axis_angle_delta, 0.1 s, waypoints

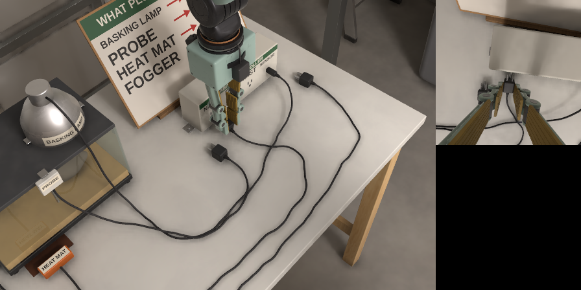R 850 -68 55, -1 -1 -100, 1 -100 1, 26. Camera 299 456 943, 46 -41 -79, -71 -70 -6

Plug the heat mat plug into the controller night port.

position: -0.2 -0.1 -0.2; rotation: 0.57 -0.82 -0.02 0.7; gripper: 1.3
